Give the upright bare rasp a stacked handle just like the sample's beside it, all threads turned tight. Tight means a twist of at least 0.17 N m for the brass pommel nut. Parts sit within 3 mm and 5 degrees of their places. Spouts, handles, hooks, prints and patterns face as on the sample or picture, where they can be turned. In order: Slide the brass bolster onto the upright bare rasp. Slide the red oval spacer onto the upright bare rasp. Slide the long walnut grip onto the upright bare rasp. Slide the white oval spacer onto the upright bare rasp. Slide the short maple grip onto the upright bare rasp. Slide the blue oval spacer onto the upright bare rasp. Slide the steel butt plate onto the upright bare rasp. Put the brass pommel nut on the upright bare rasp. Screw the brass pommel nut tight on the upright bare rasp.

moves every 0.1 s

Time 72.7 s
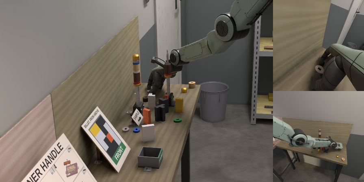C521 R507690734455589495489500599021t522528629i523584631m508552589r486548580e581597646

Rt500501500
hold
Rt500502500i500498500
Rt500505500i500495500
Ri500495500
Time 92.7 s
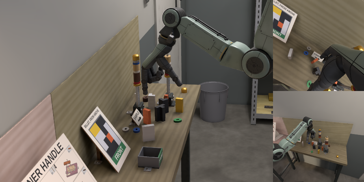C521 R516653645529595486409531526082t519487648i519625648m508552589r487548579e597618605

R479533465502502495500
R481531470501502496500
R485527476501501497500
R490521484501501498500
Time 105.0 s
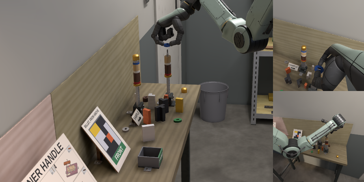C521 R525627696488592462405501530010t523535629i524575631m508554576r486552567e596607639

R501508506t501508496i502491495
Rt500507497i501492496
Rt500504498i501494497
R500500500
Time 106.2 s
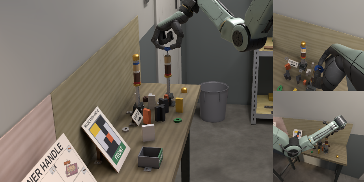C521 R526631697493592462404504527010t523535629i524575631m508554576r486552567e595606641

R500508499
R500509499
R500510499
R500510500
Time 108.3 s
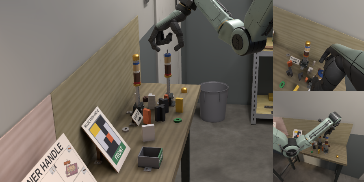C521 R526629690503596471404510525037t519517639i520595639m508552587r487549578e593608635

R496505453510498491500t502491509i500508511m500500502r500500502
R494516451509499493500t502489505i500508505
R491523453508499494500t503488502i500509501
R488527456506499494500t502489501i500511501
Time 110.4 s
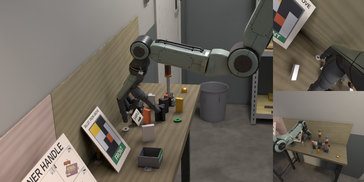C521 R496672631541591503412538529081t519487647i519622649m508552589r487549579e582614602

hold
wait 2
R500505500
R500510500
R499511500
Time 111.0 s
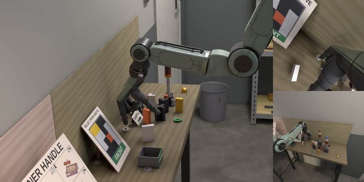C521 R496674631541591503412538529081t519487647i519622649m508552589r487549579e582614602

R500510500
R500509500
R500507500
R500505500
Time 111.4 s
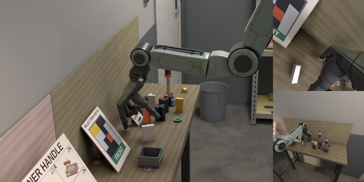C521 R495678631541591503412538529080t519487647i519622649m508552589r487549579e582614602

R500504500i500503499
Ri500505499
Ri501506498
Ri501506498
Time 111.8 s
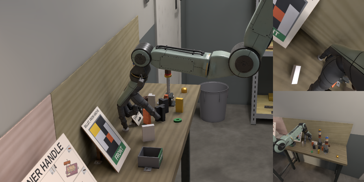C521 R495678631539592504412537529081t519487647i519623649m508552589r487549579e583614602

Ri501506498
hold
hold
R502503498
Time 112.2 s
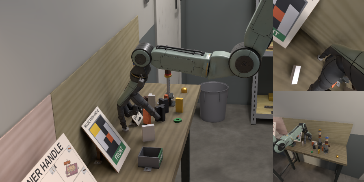C521 R495678631539592504412537529083t519487647i519626648m508552589r487549579e583615601

R503503496i502503499
R504503493
R505503490499499498500i503500500
R506503488i503498501
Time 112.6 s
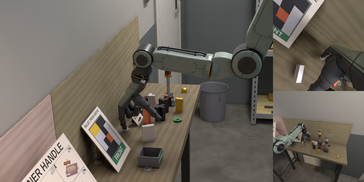C521 R497678628539592504412536529085t519487647i518631646m508552589r487549579e585615600

R507503487i503496502
R508503485i504493503
R508503485i504489504
R508503486i504487504
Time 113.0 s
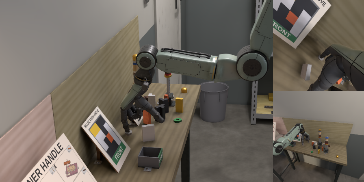C521 R499678623539592504412536529083t519487647i519627647m508552589r487549579e588617598

R507503487i503487504
R507503488i503488504
R506503491i503488504
R505503494i503489503
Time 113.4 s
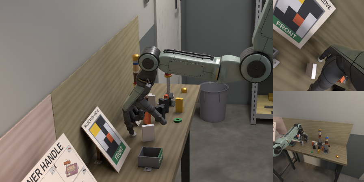C521 R501678619539592504411536529078t519487647i520617651m508552589r487549579e590617597

R503502495
R502500497
R502496499i502496501
R501491499i501499500
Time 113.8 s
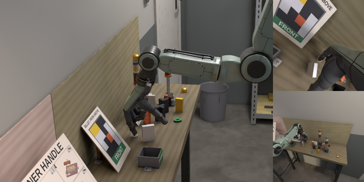C521 R501677618540591503412538529075t519487647i523610652m508552589r487549579e591617596

R500486499i498510498
R500484500i497514497
R500488500i497511497
R500495500i499505498
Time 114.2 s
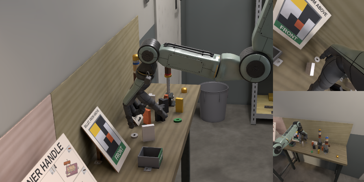C521 R501671618541591503412538528081t519487647i520623649m508552589r487549579e590617597

hold
hold
hold
R499494501499500501500t500505501i500499500
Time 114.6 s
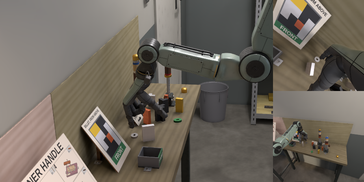C521 R501671618541591503412538528080t519487648i520621650m508552589r487549579e590617597

R499489502498500503500t500509501i500496500
R498492505496500506500t500511501i500494500
R497499507493500509500t500510500i500494499
R496504509490500511500t500510500
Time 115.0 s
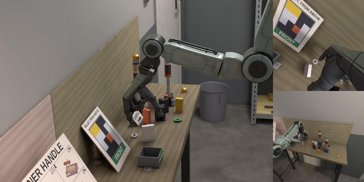C521 R500669620530595495408531525061t520501649i520610651m508552589r487549579e593618598

R495506511488499513500t500510500i500494499
R494508511487499514500t500509498i499493500
R494510509487498514500t500510491i499491495
R494512507487498513500t501511484i500490489
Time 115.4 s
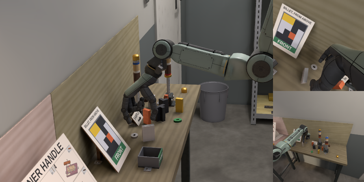C521 R496673623511597477403515518041t520515643i519599647m508552589r487549579e598619600

R495515506488498512500t502509483i502490485
R496516504490499511500t502506489i503491486
R497517502491499510500t501506496i502491492
R497517501494499507500t500506499i500497497
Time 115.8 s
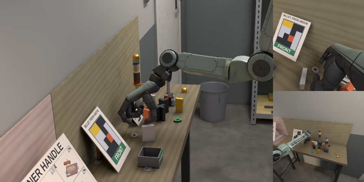C521 R494680624497593463401502514025t522525629i522587631m508552589r487549579e600619602

R498516501497500504500t500503499i500497499
R499510500t500500499i500498499
Rt501500500
hold
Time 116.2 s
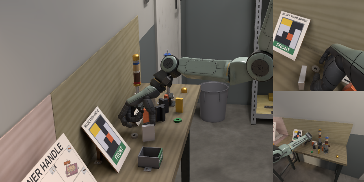C521 R493683625494592461401500515022t523527629i522585630m508552589r487549579e600619603

Rt500504499i500496499m500500499r500500499
Rt499500500i500500501m500500501r500499500
R495501496t500503499i501497499m500500499r500500499
R491503493t500500501i500501500m500500501r500500501
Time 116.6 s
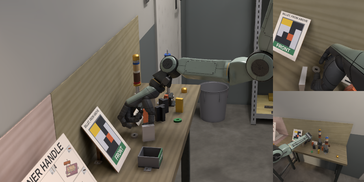C521 R492683623494592461401500515018t522529628i523582630m508552589r487548579e599619603

R491505493
R494507496
R497511498
R499515500
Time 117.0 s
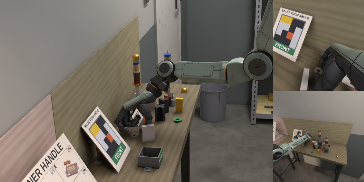C521 R489688622495592461401500515019t522529629i523584630m508552590r487548580e597618603

R500513500
R500508500
hold
R501501500
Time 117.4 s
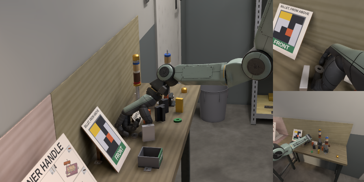C521 R489690622494592461401500515019t522529629i523584630m508552590r487548580e596618604

hold
Rt500499500
Rt500502500i500499501
Rt499505500i500496501
Ri500495500
Rt500503500i501495500
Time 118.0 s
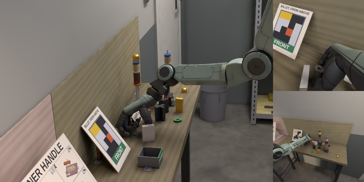C521 R490691622495592462401500515014t522533629i523580631m508552590r487548580e596618604

Ri501495500
Rt500502500i501495500
Rt500502500i501495500
Rt500500499i500498499
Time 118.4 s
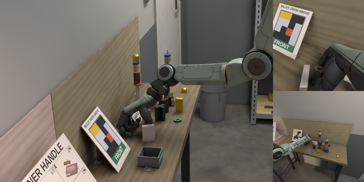C521 R490691622495592461401500515010t523534629i524575631m508552590r487548580e596618604

Rt500505498i500495497m500500497r500500497
Rt501509496i501492495m500499496r500500496
Rt500506498i501494498m500500496
Rt500503499i501497499m500500496r500500497
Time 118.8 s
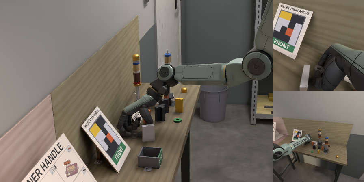C521 R490691622495592462401500515009t523535628i524575630m508552586r487549576e596618604

Rt500502499m500500496r500500497
Rm500500496r500500497
Ri500496498m500500496r500501497
R500499500m500500496r500501497
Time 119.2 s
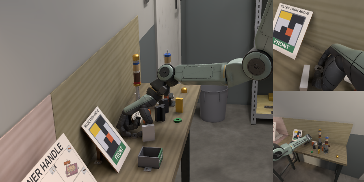C521 R490691622494592462401500515009t523535628i524575630m508552581r487549572e596618604

R501494501m500500496r500501497
R502487503
R506477508500500501500m500501498r500501497
R511469515
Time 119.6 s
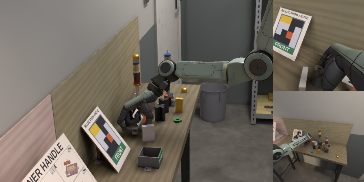C521 R490687623494592462401500515009t523535628i524575630m508552577r487550570e598619603

R516465521501500501500m500502499r500501498
R519464526t500504498i501494497r500501499
R521464528501499501500t500505498i501493497
R521464529t500506497i502492496
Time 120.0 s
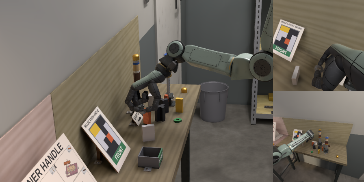C521 R499669634492593463401497515010t523535629i524575630m508554576r486551567e603620603

R521464530501499500500t500507497i502491496
R521464531t500508496i502490495
R520465532501500500500
R519466533t500511496i501488495
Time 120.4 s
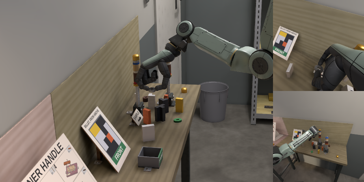C521 R509653648491593465401496515010t523536628i524575630m508554576r486552567e603619607

R519466534500499500500
R517467536
R516469537
R515470539500500499500
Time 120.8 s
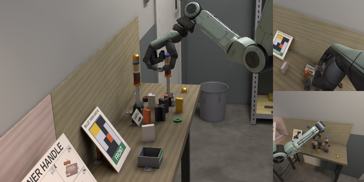C521 R516641661491593465401495514010t522535629i524575631m508554576r486552567e600616617

R513472542
R511475544499501498500
R510479544t501507497i502491496
R509484544498501498500t500506497i501492496
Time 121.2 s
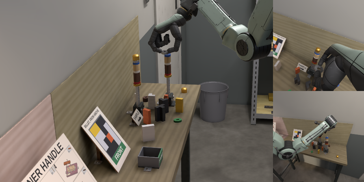C521 R523628682492593464401497515010t522535629i524575631m508554576r486552567e596610633

R508491539498501498500t501507497i502491496
R507497531498501499500t501508496i502490495
R504504520499501499500t501510496i502489495
R502507510500501499500t500511495i502488494
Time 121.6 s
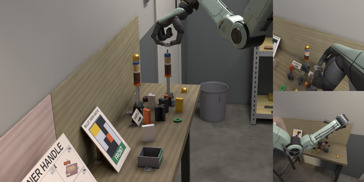C521 R526627696493592461401500517010t523535629i524575631m508554576r486552567e594604644

R501506503
Rt501509496i502490495
Rt500505498i501493497
Rt500504498i501494497
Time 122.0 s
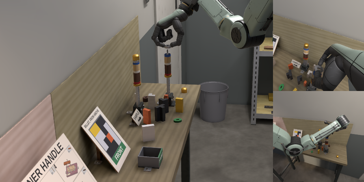C521 R526628697493592461401500517010t522535629i524575631m508554576r486552567e595604644

hold
R499501500500501500500
R499502500500502499500
R499503500
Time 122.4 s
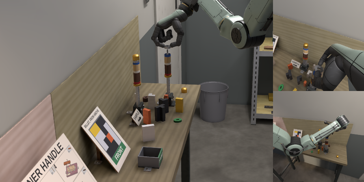C521 R526629697493592461402501519010t522535629i524575631m508554576r486552567e595604644

R499503500
R500504500
R500505500
R500505500
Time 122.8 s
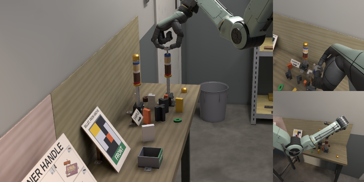C521 R526631697493592461402501519010t522535629i524575631m508554576r486552567e595604643

R500506499
R500507499
R500507500
R500507501
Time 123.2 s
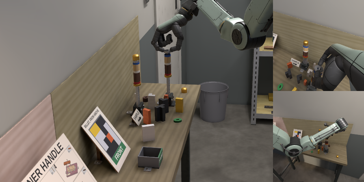C521 R526634697494592461402501519010t522535629i524575631m508554576r486552567e595605643

R500506500
R500504500
hold
Rt500505498
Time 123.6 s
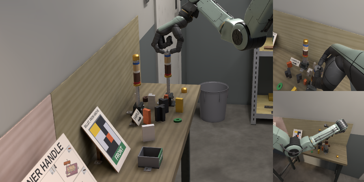C521 R526635697493592461402501519010t523535629i524575631m508554576r486552567e595605642

Rt500506498i501492497
Rt500505498i501494497
Rt500502499i500498499
R500500500t500499500i500501500
hold
Rt500499500i500501500
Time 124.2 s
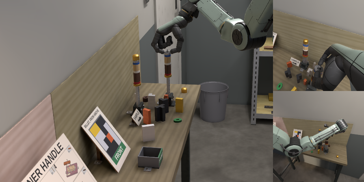C521 R526635697493592461402501519012t523534629i523576631m508554576r486552567e595605642

Rt500499500i500501500
Rt500496500i500503500
Rt500492502i499508500m500499504r500499504
Rt500494500m500498508r500498506
Rt499498499m500498509r500499506
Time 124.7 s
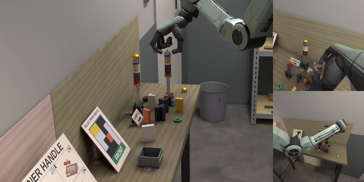C521 R526635697493592461402501519022t523527629i523584631m508552582r487550572e595605642

R500499500t500501499m500500507r500499507
R501496502500502500500m500500505r500499506
R502495506500504500500t500501500i500499499m500500504r500499505
R504502512500507500500
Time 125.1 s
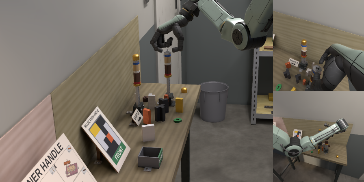C521 R526634698492592461402501522021t522528629i523584631m508552588r487549579e595605643

R507511517500510500500
R510521520500514500500
R513527522500517501500
R516530522500518501500
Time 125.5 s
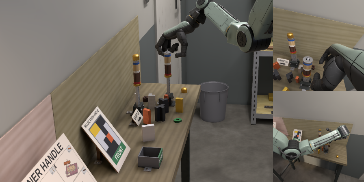C521 R531644708483591463410501544020t522528629i523584630m508552589r487549580e599607641

R517530520500518500500
R518531519500518500500
R518531518500518501500
R518531517500518501500
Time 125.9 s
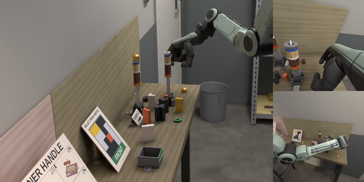C521 R538657717473591468425501566020t522528629i523584630m508552589r487549580e604610637

R518531517501518500500
R519532517501517500500
R518532516501517501500
R516530514501515501500
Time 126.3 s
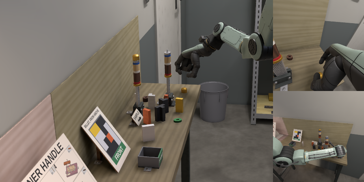C521 R546671724465590476445500583020t522528629i523584630m508552589r487549580e608612633

R513527511500512500500
R508522508500509500500
R504517504501505500500
R502509501501502499500
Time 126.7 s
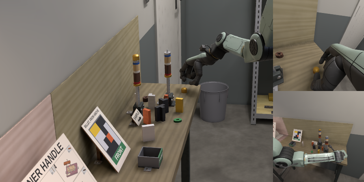C521 R549680727462590480454500589020t522528629i523584630m508552589r487549580e609612632

hold
hold
R494502502
R489504504
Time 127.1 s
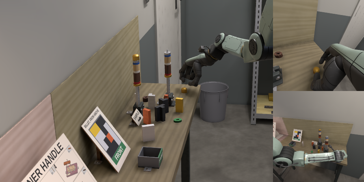C521 R548681728462591481454500589020t522528629i523584630m508552589r487549580e608612633

R489506504
R493509502
R497514501
R499519501
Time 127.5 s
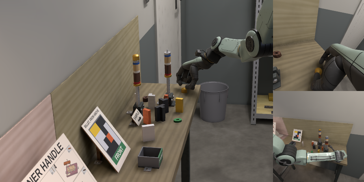C521 R545686729463591480454500589020t522528629i523584630m508552589r487549580e606610636

R500516500
R500509500
R500504500
hold
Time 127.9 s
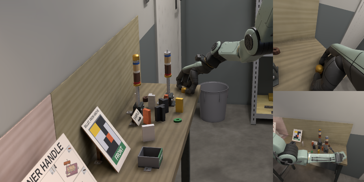C521 R545690729462591480454500589020t522528629i523584630m508552589r487549580e606609638

hold
Rt500501500i500499500
Rt500505500i501495500
hold
Rt500504500i500495501
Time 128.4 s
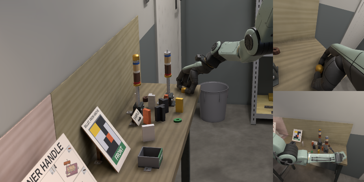C521 R545690729462591481454500589014t522532629i523579630m508552589r487549580e606609638

Ri500496501
Rt500502500i501495500
Rt500498499i500499499
Rt500502499i500496498m500500499r500500499
Rt501506497i501493496m500500496r500500496
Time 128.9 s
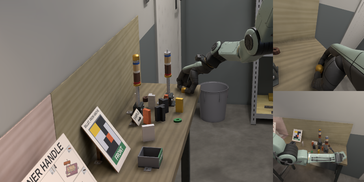C521 R545690729462591481454500589012t522532629i523576631m508552589r487549580e606609638

Rt501510497i502491496
Rt501508497m500500496r500500496
Rt501509497i502489496m500500496r500500497
Rt500509497m500500496r500500497
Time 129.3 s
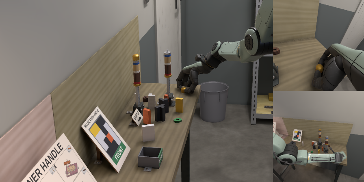C521 R545690729462591481454500589009t523535628i524575630m508552584r487549574e606609638

Rm500500496r500501497
Rm500500496r500501497
R500498500
R500493499m500501497r500501497
